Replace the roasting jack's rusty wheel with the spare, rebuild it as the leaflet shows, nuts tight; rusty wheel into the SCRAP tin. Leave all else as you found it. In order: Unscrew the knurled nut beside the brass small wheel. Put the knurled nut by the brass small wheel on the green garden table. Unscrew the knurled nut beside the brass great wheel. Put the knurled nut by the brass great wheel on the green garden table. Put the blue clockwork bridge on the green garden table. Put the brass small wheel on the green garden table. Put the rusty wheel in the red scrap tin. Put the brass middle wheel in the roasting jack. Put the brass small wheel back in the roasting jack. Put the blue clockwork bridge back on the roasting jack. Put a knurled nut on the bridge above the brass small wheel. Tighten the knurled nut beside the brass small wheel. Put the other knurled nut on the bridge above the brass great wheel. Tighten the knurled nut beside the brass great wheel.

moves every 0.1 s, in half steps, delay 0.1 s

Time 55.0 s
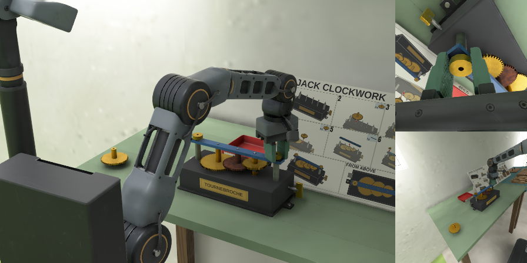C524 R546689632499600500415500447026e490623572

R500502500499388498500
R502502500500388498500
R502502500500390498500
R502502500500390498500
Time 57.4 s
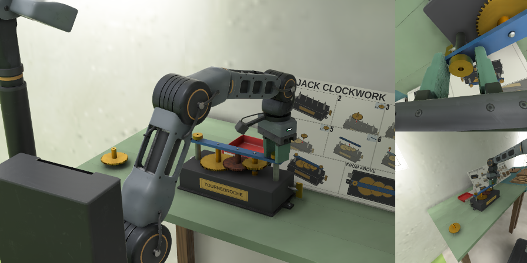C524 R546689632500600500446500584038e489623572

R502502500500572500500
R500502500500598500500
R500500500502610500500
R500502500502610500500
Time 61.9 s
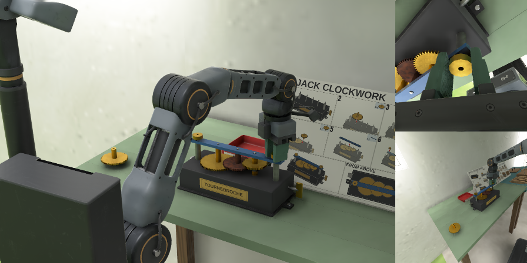C524 R546689632499600500553500415026e490623572

R501502502500390498500
R501502502500390498500
R501502502501388496500
R501502502501388496500
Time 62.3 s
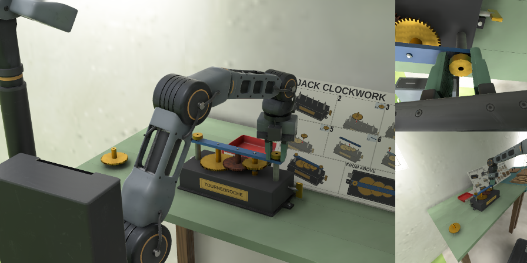C524 R546689632499600500598501482026e490623572

R501502502500390498500
R501502502500390498500
R501502502500390498500
R501502502500388498500
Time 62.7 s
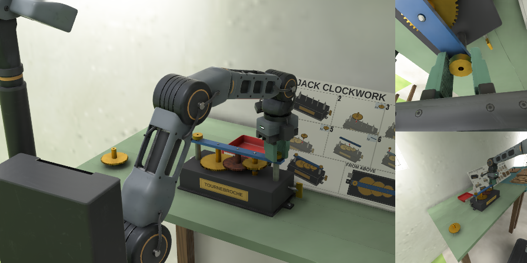C524 R546689632499600500579501561026e490623572

R500502502500388498500
R500502502500390498500
R500502502500390498500
R500502502502390499500
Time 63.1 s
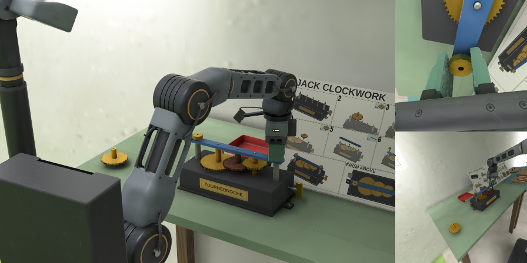C524 R546689632499600499507501600026e490623572

R500502502502396499512
R500502500500428498500
R500502500500468498500
R500502500502508500500
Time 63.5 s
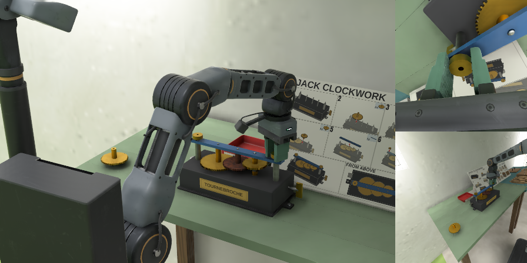C524 R546689632500600500447500585026e490623572

R500502500502538500500
R500502500500572500500
R500500500500598500500
R500502500500608500500
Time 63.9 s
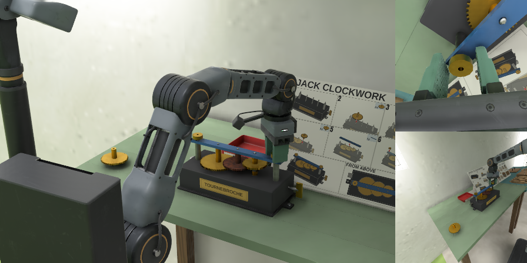C524 R546689632500600500482500598038e490623572

R500502500500610500500
R500502500500610500500
R500502500500610500500
R500502500502610500500
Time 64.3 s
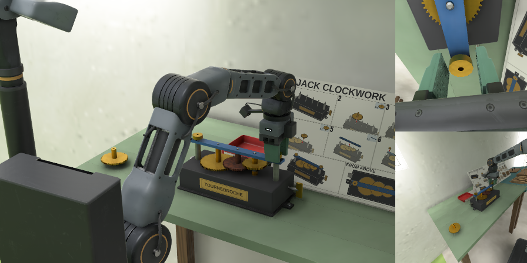C524 R546688632500600500561500579038e489623572

R500502500502612500500
R500502500500612502500
R500502500500610502500
R502502500502610500500
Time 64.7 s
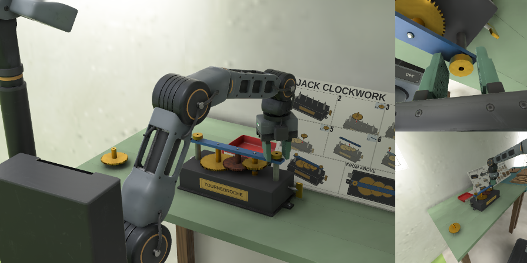C524 R546688632500600500600500508038e489623572

R500502500502610500500
R500502500500610502500
R500502500500610502500
R500502500500610500500
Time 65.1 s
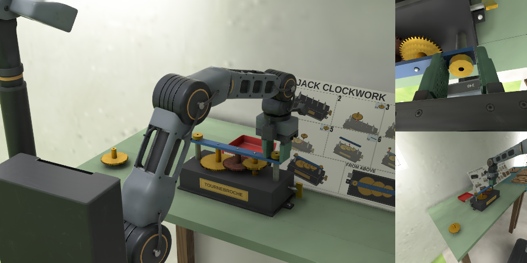C524 R546689632500600500573500431038e490623572

R500502500500610500500
R500502500502610500500
R500502500502612500500
R500500500500612500500
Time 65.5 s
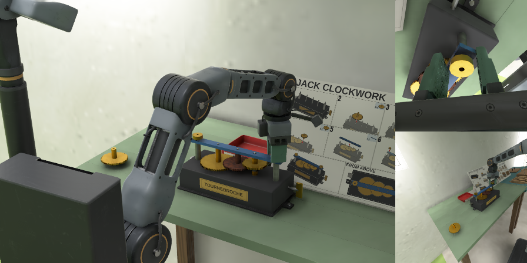C524 R546689632500600500498500400038e490623572

R500502500500610500500
R500502500502610500500
R500502500502610500500
R500502500501610502500
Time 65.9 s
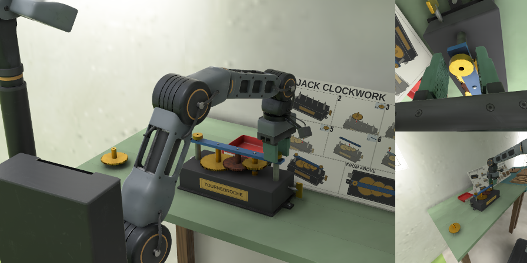C524 R546688632500600500424500435038e489623572

R500502500500608502462
R500502500500598500500
R500502500500582500500
R500502500500548500500
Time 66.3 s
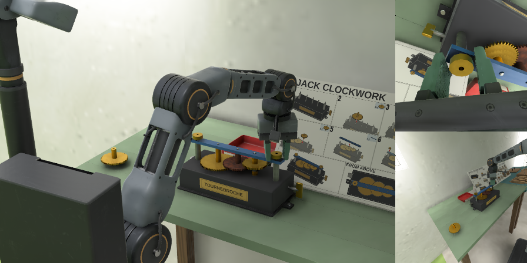C524 R546689632500600500400500506030e490623572

hold
hold
hold
hold
hold
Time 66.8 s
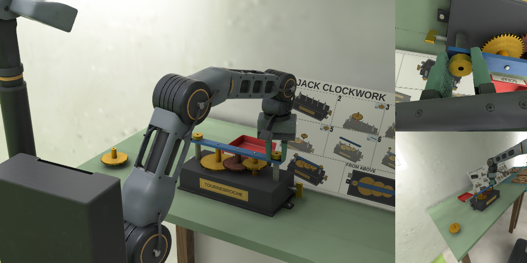C524 R546689632500600500402500519027e490623572

R500502500500454500500
R500502500500408500500
R500502500500392500500
R500502500500390498500
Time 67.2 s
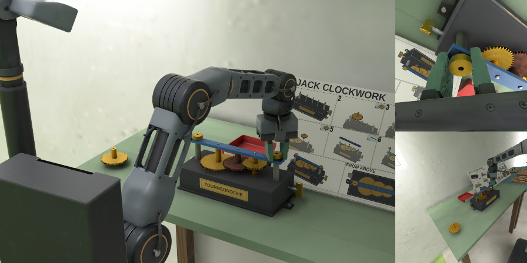C524 R546689632500600500403500475026e490623572

R502502500500388498500
R502502500500388498500
R502502500500390498500
R502502500500390498500
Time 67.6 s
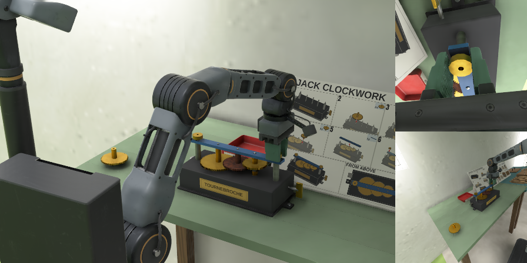C524 R546688632499600500454500411026e490623572

R502502500500390498500
R502502500500390498500
R502502500500390498500
R502502500500390498500
